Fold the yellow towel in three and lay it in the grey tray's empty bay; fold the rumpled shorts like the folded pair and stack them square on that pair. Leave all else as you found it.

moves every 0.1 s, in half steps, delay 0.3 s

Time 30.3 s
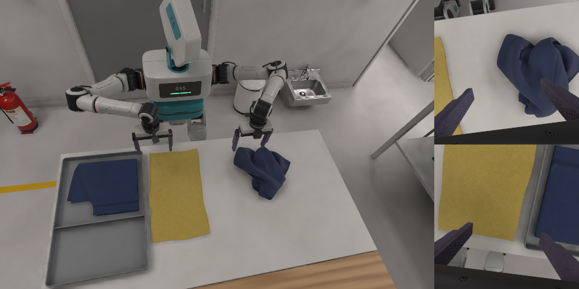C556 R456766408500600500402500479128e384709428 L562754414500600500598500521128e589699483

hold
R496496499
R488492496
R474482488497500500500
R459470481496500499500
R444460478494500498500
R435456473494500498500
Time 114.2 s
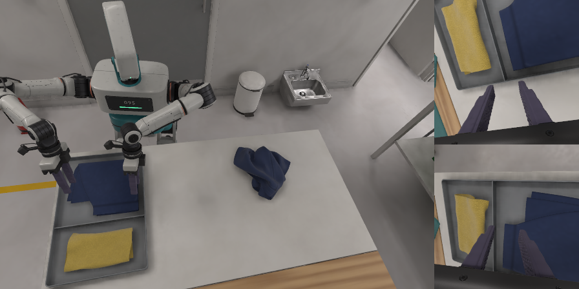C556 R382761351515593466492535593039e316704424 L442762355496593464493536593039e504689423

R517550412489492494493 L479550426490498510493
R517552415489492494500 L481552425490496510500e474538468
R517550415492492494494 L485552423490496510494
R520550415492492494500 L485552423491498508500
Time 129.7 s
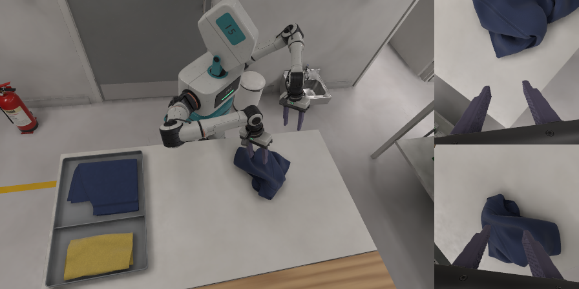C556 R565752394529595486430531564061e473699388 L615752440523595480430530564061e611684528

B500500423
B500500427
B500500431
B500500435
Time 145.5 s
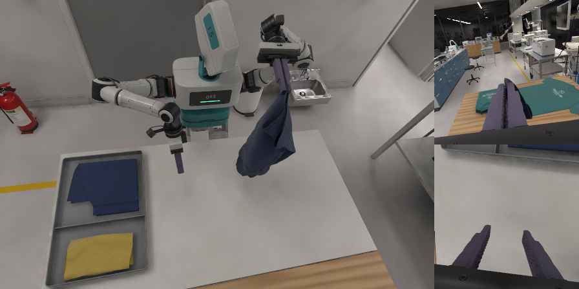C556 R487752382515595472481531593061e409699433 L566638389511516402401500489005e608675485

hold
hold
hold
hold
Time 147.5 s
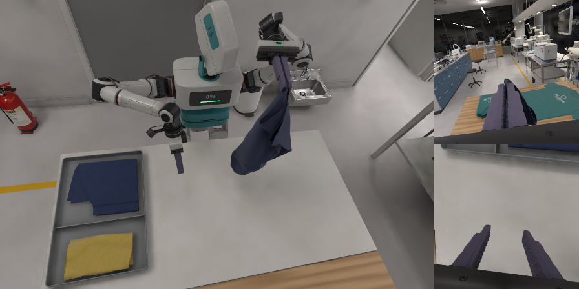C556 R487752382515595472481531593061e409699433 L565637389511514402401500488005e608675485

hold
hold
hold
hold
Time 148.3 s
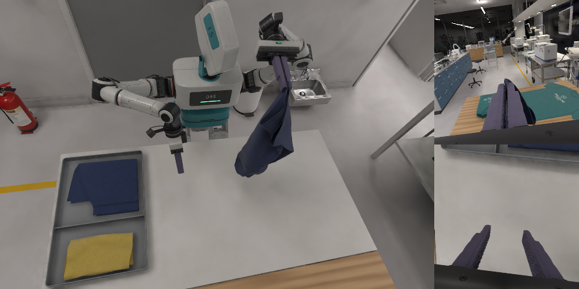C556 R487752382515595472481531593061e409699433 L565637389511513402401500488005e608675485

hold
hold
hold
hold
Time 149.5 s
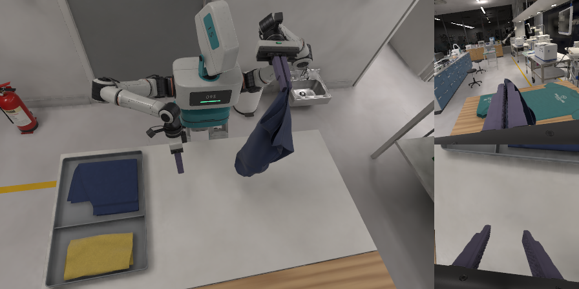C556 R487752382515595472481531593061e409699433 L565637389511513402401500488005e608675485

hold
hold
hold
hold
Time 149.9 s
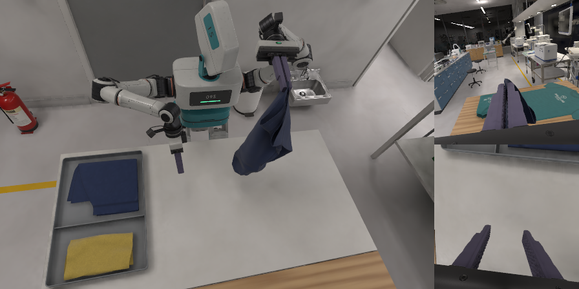C556 R487752382515595472481531593061e409699433 L565637389511514402401500488005e608675485

hold
hold
hold
hold
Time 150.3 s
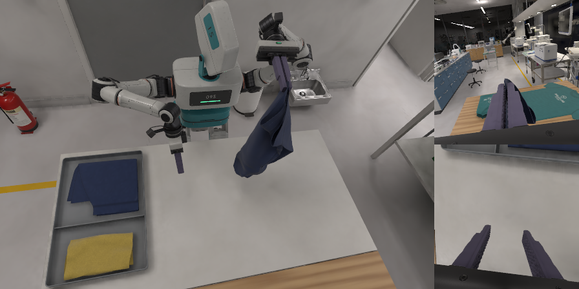C556 R487752382515595472481531593061e409699433 L565637389511514402401500488005e608675485

hold
hold
hold
hold
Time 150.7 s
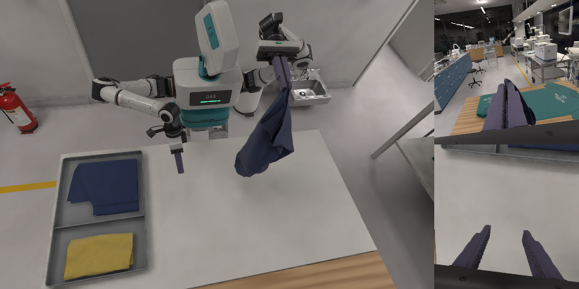C556 R487752382515595472481531593061e409699433 L565637389511514402401500488005e608675485

hold
hold
hold
hold
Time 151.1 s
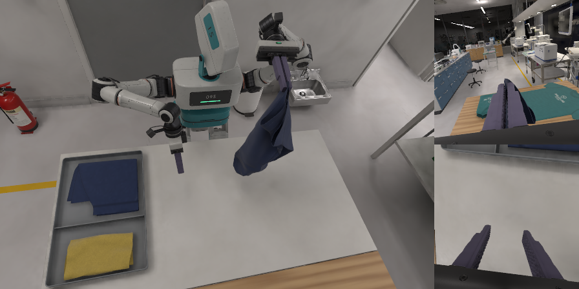C556 R487752382515595472481531593061e409699433 L565637389511514402401500488005e608675485

hold
hold
hold
hold
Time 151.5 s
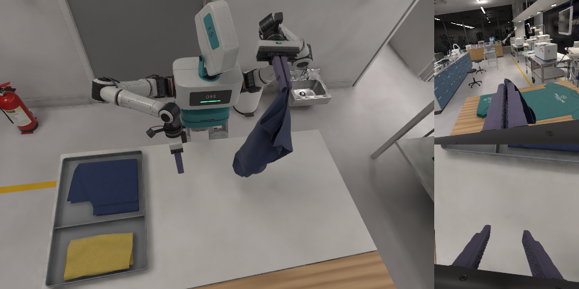C556 R487752382515595472481531593061e409699433 L565637389511514402401500488005e608675485

hold
hold
hold
hold
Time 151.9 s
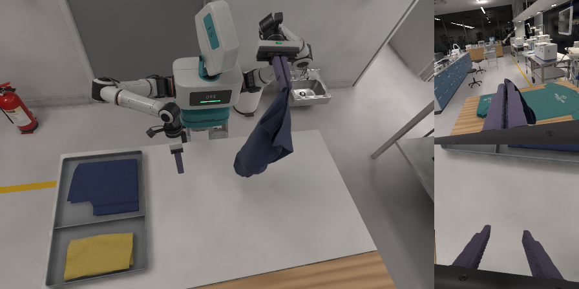C556 R487752382515595472481531593061e409699433 L565637389511514402401500488005e608675485

hold
hold
hold
hold
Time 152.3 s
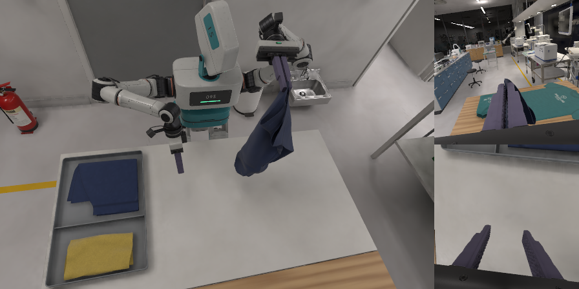C556 R487752382515595472481531593061e409699433 L565637389511514402401500488005e608675485

hold
hold
hold
hold
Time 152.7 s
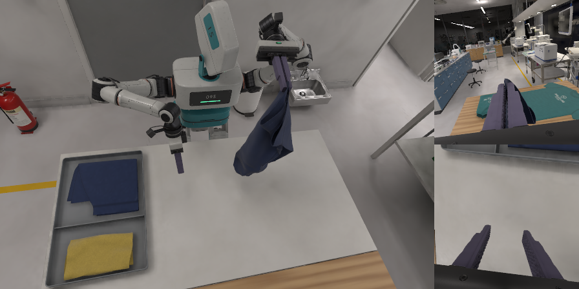C556 R487752382515595472481531593061e409699433 L565637389511514402401500488005e608675485

hold
hold
hold
R502494501501500496500
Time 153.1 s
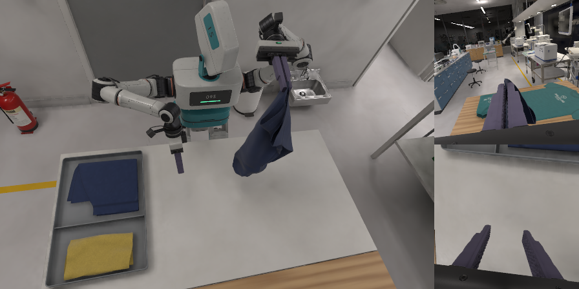C556 R487752382515595472481531593061e409699433 L565637389511514402401500488005e608675485

R503488502502500491500
R506476502504500485500
R508466503504500478504 L500498500500498500500
R509456504507500470500
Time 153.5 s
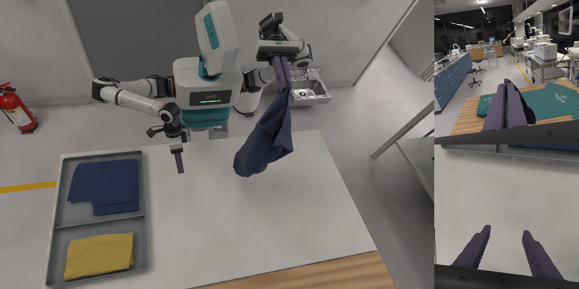C556 R487751382517594472481531593061e408700433 L566637389511514402401500488005e608675485

R511450506507500468507
R512448504508502466500
R512448504508502466503
R509446504508500466500
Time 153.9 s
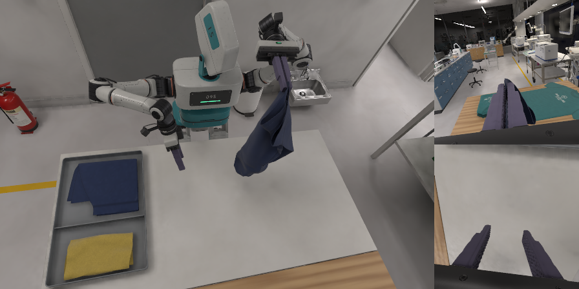C556 R489743383534591476487530595066e403703436 L565637389512514402401500488005e608675485

R511444506507500465500
R512444504507500465500e479516514
R509446504508500466505
R509444504508500466500
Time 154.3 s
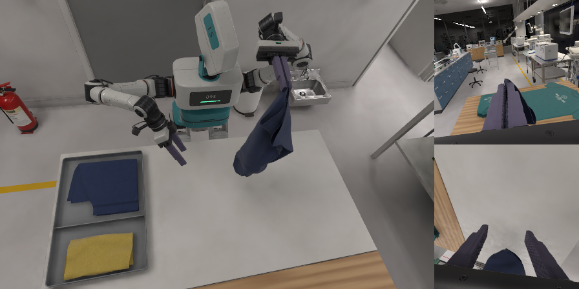C556 R491733384553583480494527596071e399707437 L565637389512514402401500488005e608675485

R509444504508500466503
R509442504508502466500
R509442504507502468503
R508442503505500466500
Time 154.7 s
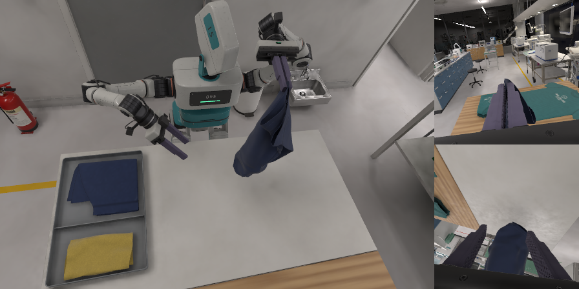C556 R493719385575565485501521598079e394712440 L565637389512514402401500488005e608675485

R506442505507500465500
R506442505508500466500
R506442505508500466505
R506442502507502465500e489514512
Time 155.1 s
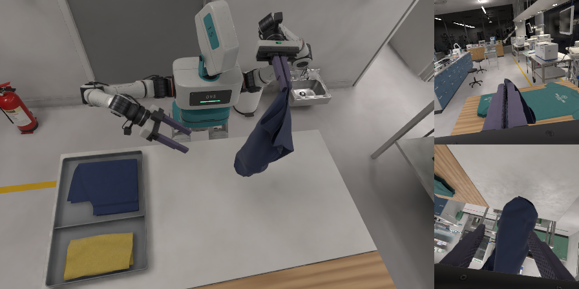C556 R495706386589545488506514599082e391716441 L566637389512514402401500488005e608675485

R503442502507502465500
R502446504506500469500
R503456502507500475503
R503468502505500481500
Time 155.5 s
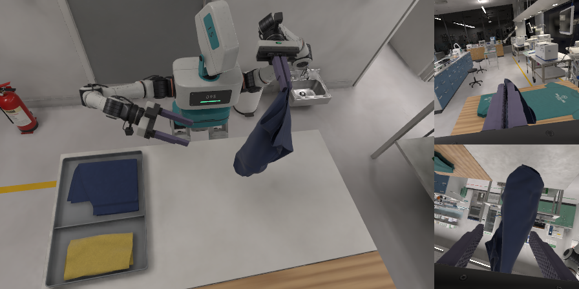C556 R496694387597521489510506599087e389719443 L566637389512514402401500488005e608675485

R502480501503500487500
hold
R500498500
hold
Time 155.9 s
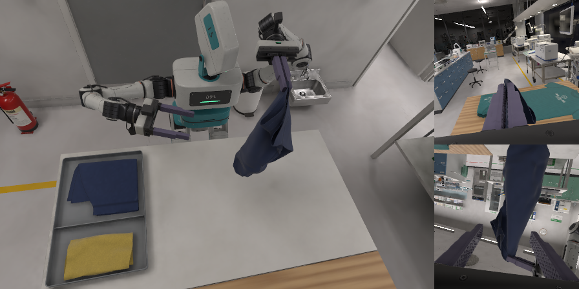C556 R497686387599506489511501599090e389721443 L566637389512514402401500488005e608675485

hold
hold
R506496499
R514490498500500503495
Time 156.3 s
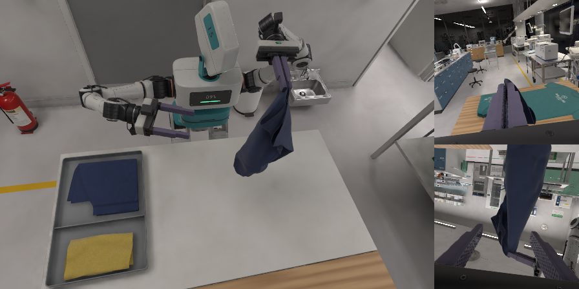C556 R497684387599503489511500599090e389722443 L565637389512514402401500488005e608675485

R528480496501498508500
R539472495502498511490
R549464492500498513500
R553462490499496514493
R557460488501496516500e562434472
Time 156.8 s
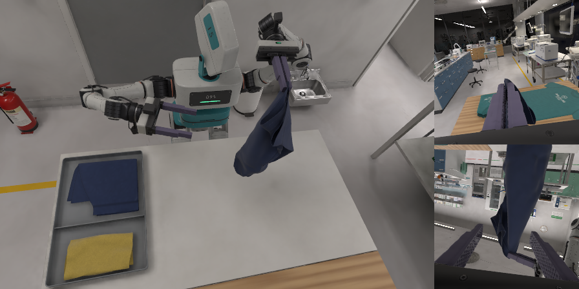C556 R501681387599508491509500600090e393716439 L565637389512514402401500488005e608675485

R557458488502498514495
R556458490502498514500
R556460490501498516495
R557458488501498516500
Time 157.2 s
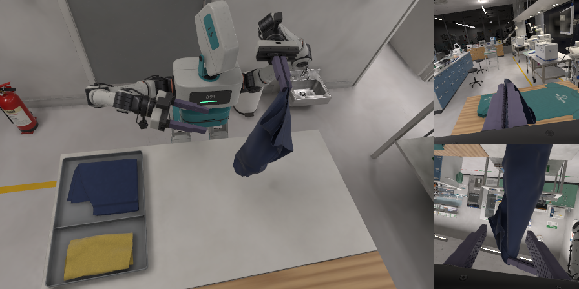C556 R513673384598519493507500600070e407703432 L565637389512514402401500488005e608675485

R554458488500498513496
R548462489500498513500
R542468492500500510500
R530478493500500507500
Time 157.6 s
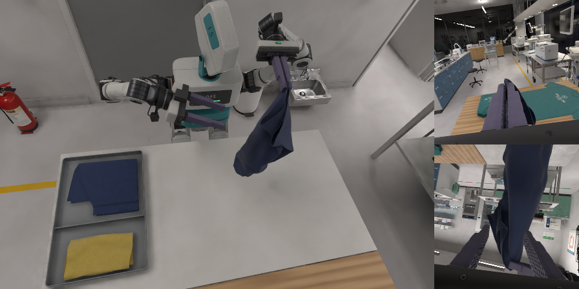C556 R525664382595530496504500600061e427691428 L566637389512514402401500488005e608675485

R516484495
R507492498500500500500
hold
hold
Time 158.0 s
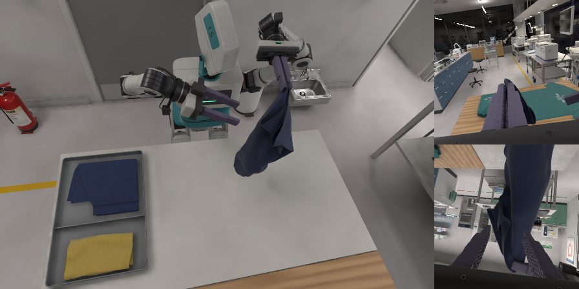C556 R533658381593537497503500600061e443685429 L566637389512514402401500488005e608675485

hold
hold
hold
hold
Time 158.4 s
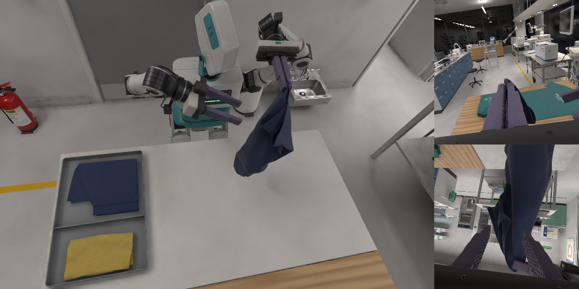C556 R534657380593537497503500600061e444685429 L565637389512514402401500488005e608675485

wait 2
R504500498
R511502498500500500496
R522506497
R532508497500500500492
R539510495
R545512494500502500496
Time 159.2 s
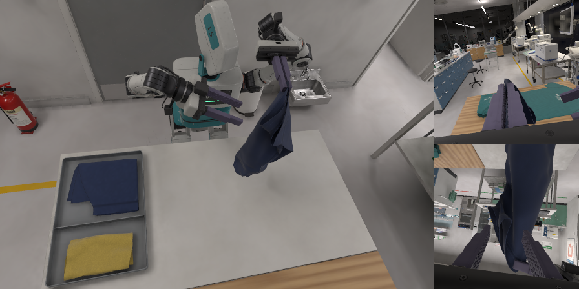C556 R536658380593537497503500600061e445685428 L566637389512514402401500488005e608675485

R546514495
R547516498
R545516497500500500500
R545516497
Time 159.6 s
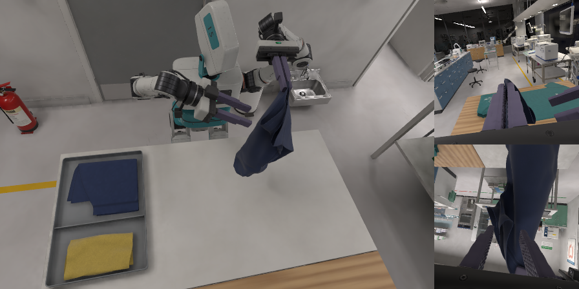C556 R545660379593537497504500600049e451685427 L566637389512514402401500488005e608675485

R540514498
R534512498
R523508500
R513506500
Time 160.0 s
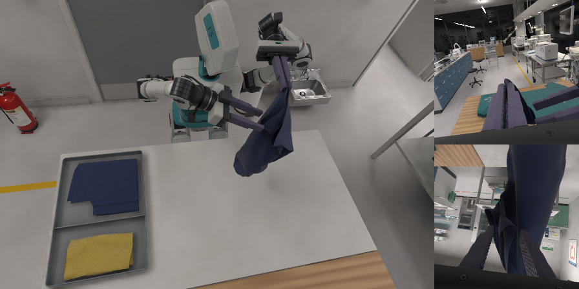C556 R555664379593537497503500600049e457687426 L566637389512514402401500488005e608675485

R506502499
hold
hold
hold
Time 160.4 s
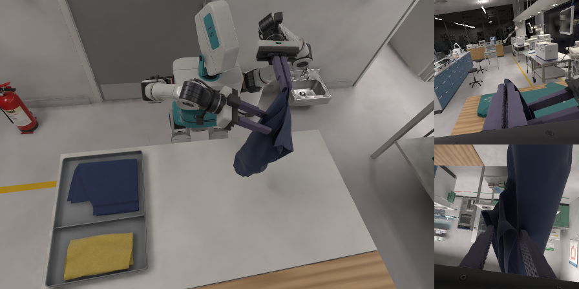C556 R559666378593537497504500600049e459687426 L566637389512514402401500488005e608675485

hold
hold
hold
hold
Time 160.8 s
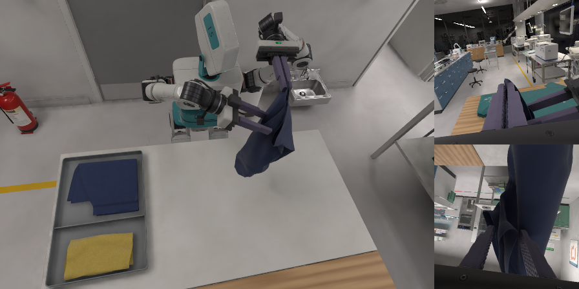C556 R559666378593537497504500600049e459687426 L565637389512514402401500488005e608675485

hold
hold
hold
R500500500500500500483
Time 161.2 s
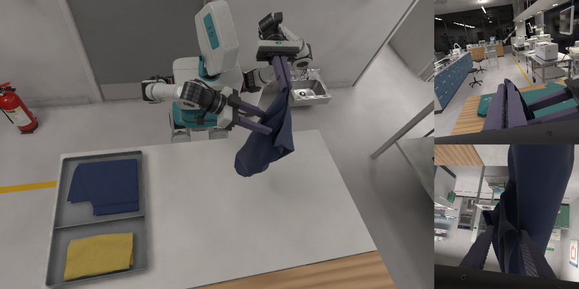C556 R559666378593537497504500600049e459687426 L566637389512514402401500488005e608675485

hold
hold
hold
hold
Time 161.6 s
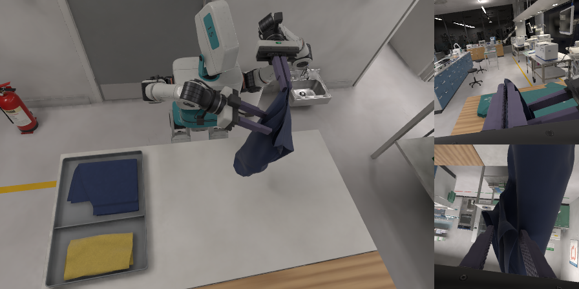C556 R559666378593537497504500600049e459687426 L566637389512514402401500488005e608675485

hold
hold
hold
hold
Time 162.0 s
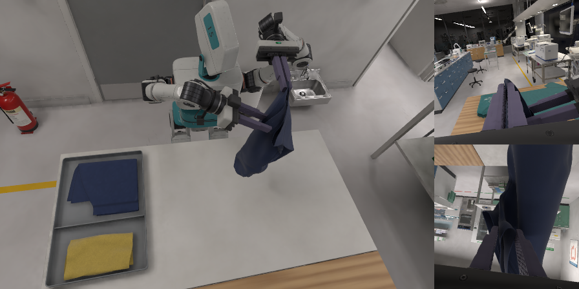C556 R559666378593537497504500600032e459687426 L566637389512514402401500488005e608675485

hold
hold
hold
hold
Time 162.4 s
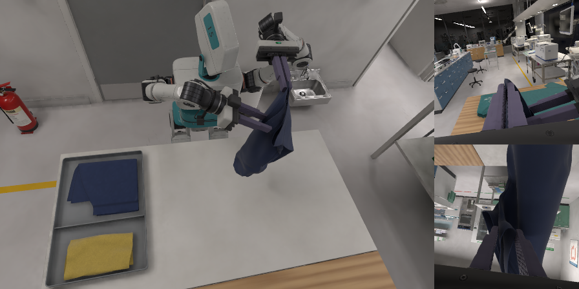C556 R559666378593537497504500600032e459687426 L565637389512514402401500488005e608675485

hold
hold
hold
hold
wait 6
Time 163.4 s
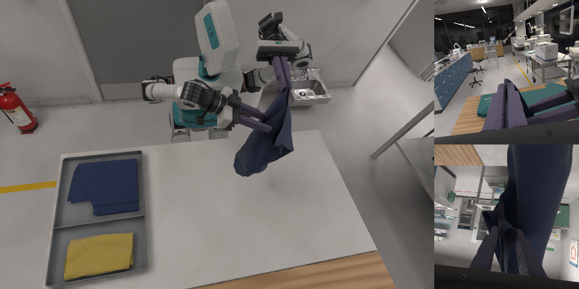C556 R559666378593537497504500600032e459687426 L565637389512514402401500488005e608675485

hold
hold
hold
hold
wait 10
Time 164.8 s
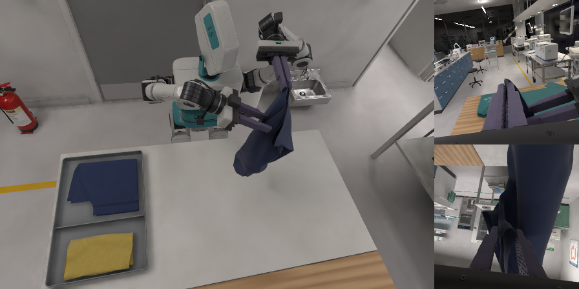C556 R559666378593537497504500600032e459687426 L566637389512514402401500488005e608675485

hold
hold
hold
hold
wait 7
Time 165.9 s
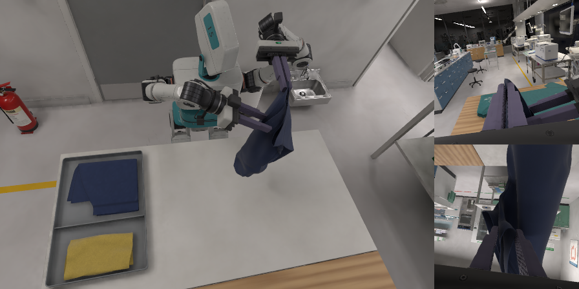C556 R559666378593537497504500600032e459687426 L565637389512514402401500488005e608675485

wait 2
R500500500500500500490
R500500500500500500490
R500500500500500500490
hold
R499500502500500500493
hold
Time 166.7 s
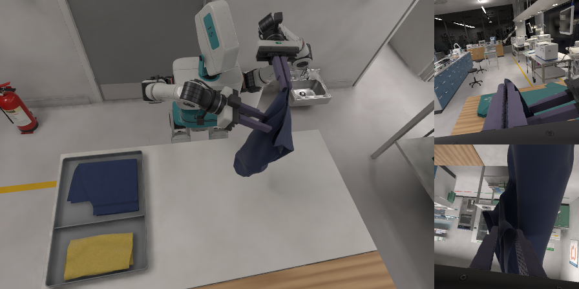C556 R559666378593537497504500600022e459687426 L566637389512514402401500488005e608675485

R500500500500500500493
hold
hold
hold
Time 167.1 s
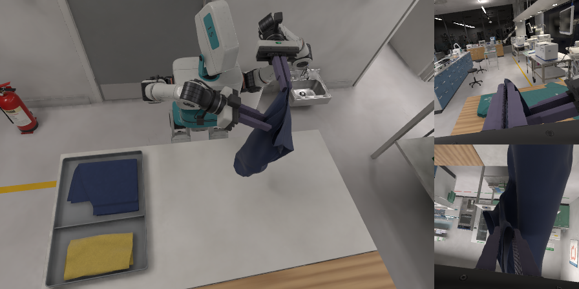C556 R559666378593537497504500600015e459687426 L565637389512514402401500488005e608675485

R499500502500500500492
R500500500500500500492
R500498500500500500495
hold
hold
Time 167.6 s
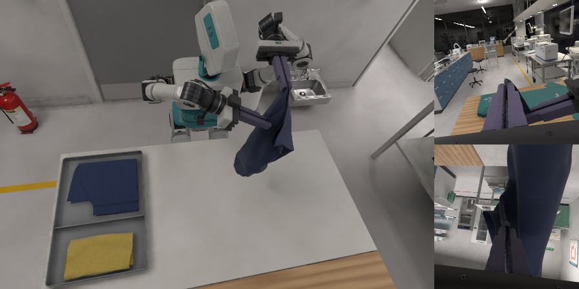C556 R559666378593537497504500600005e459687426 L566637389512514402401500488005e608675485

hold
hold
hold
hold
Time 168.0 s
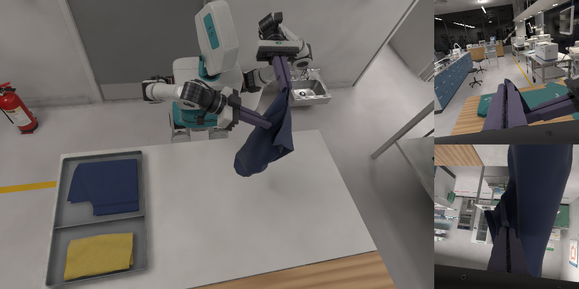C556 R559666378593537497503500600003e459687426 L565637389512514402401500488005e608675485

hold
R500498500 L500496500
R500488500e502484504 L500486500e500488500
R500472500e501468506 L499472502e502472501
R499456502e505458504 L500456503e500460500
R499448502e516456505 L500448503e496456499
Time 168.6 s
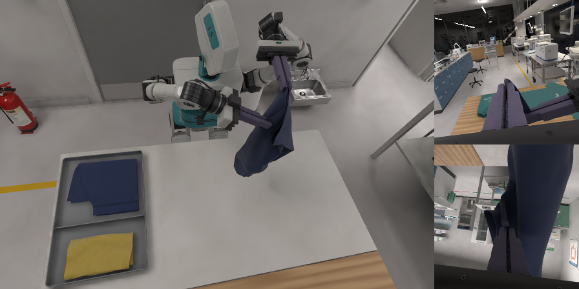C556 R559665378593537497503499600003e460686427 L566636389512514402401500488005e608674485

R500450500e516456505 L500450500e496456499
R502458501e504460501 L500456500e500458500
R500460500e500460500 L500458500e500460500
R498462499e498462499 L500462500e502462501
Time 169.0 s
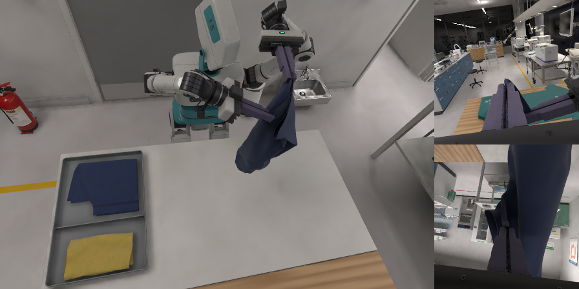C556 R559654378593537497503500600003e463676428 L566625389512514402401500488005e607665484

R500464500e497462498 L500464500e502462501
R500464500e497462498 L500462500e503462500
R500466500e492462497 L499464502e503462500
R500476500e479466494 L499476502e509468502
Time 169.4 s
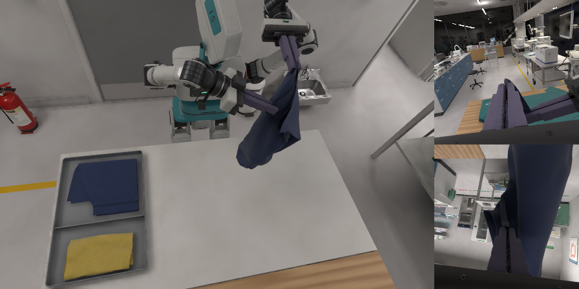C556 R559646378593537497503500600003e462668428 L566617389512514402401500488005e607656485

Re484480495 L500490500
hold
R500500500
hold
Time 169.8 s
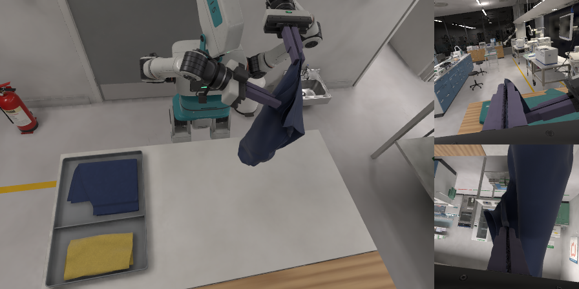C556 R559641378593537497503500600003e459661427 L565612389512514402401500488005e608650485

hold
hold
hold
hold
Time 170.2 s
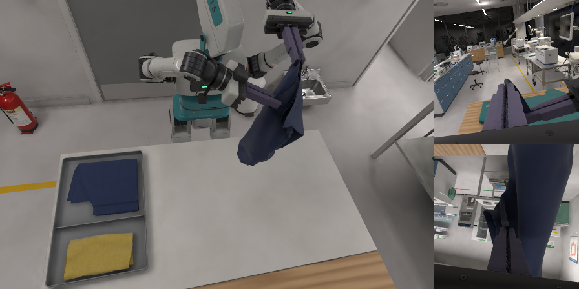C556 R559641378593537497503500600003e459662427 L566612389512514402401500488005e608650485

hold
hold
hold
hold
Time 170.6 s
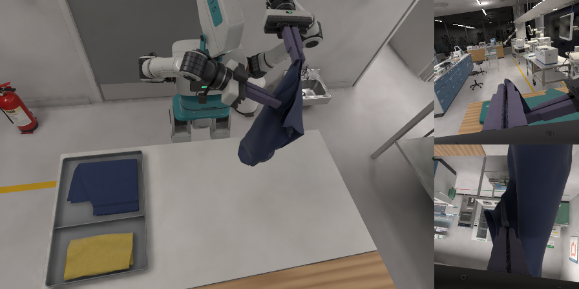C556 R559641378593537497503500600003e459662427 L566612389512514402401500488005e608650485

hold
hold
hold
hold
